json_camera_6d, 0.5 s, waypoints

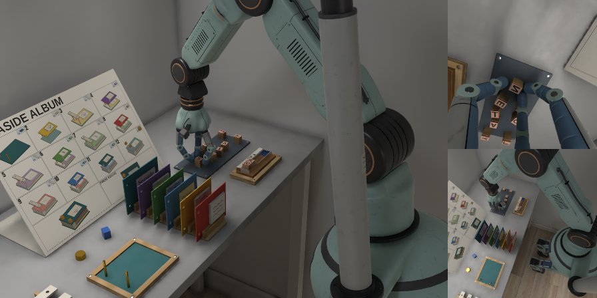R -77 19 1478, 3 87 49, -75 -31 59, 23, tips 0 -36 146, 10 6 147, -10 6 147. Base. Camera 779, -2 -87 -49
{"arm": {"position": [-0.077, 0.019, 1.478], "rotation": [-0.662, 0.386, -0.642, -0.749, -0.306, 0.588], "gripper": 0.023, "thumb": [0.000, -0.036, 0.146], "index": [0.010, 0.006, 0.147], "middle": [-0.010, 0.006, 0.147]}, "base": [0.000, 0.000, 0.000]}

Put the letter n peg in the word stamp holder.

{"arm": {"position": [-0.077, 0.021, 1.480], "rotation": [-0.662, 0.386, -0.643, -0.749, -0.307, 0.587], "gripper": 0.017, "thumb": [0.000, -0.030, 0.147], "index": [0.008, 0.005, 0.147], "middle": [-0.008, 0.005, 0.147]}, "base": [0.000, 0.000, 0.000]}
